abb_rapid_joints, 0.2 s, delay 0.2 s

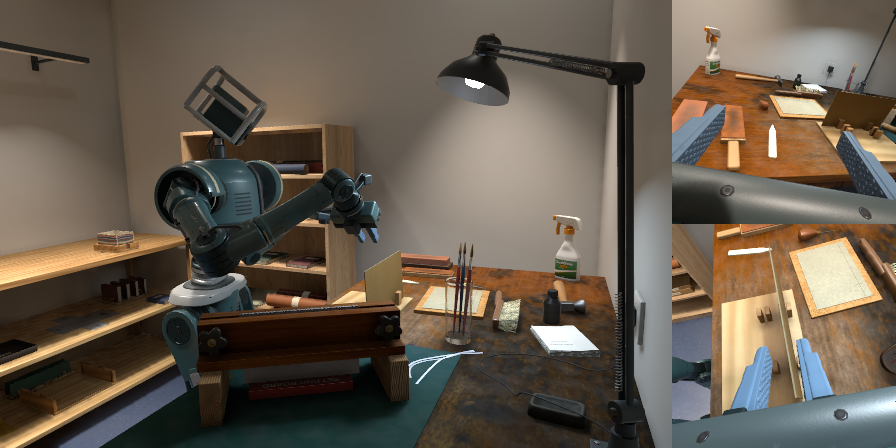R joints 62 46 -43 96 -81 79 -39, 519 -145 244, 17 70 -69, 98 -19 5, 26. L joints -24 17 69 121 112 -78 125, 294 446 218, 90 -43 -7, -43 -90 1, 110. Torso joints 478. Base. Camera 755 -1282 454, -27 95 -15, 96 27 -3
T_ROB_R: MoveAbsJ [61.9,45.8,-43.0,95.8,-81.1,78.6,-38.9], vmax, fine, tool0;
T_ROB_R: g_MoveTo 25.9;
T_ROB_L: MoveAbsJ [-24.2,16.9,69.4,121.2,111.6,-77.8,125.3], vmax, fine, tool0;
T_ROB_L: g_MoveTo 110.0;
Set_torso [477.9];
Set_base [0.0,0.0,0.0];

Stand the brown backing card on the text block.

T_ROB_R: MoveAbsJ [62.0,43.4,-44.5,95.6,-83.3,77.1,-37.6], vmax, fine, tool0;
T_ROB_L: MoveAbsJ [-24.2,17.0,69.3,121.0,111.6,-77.8,125.3], vmax, fine, tool0;
Set_base [0.0,-0.2,0.0];
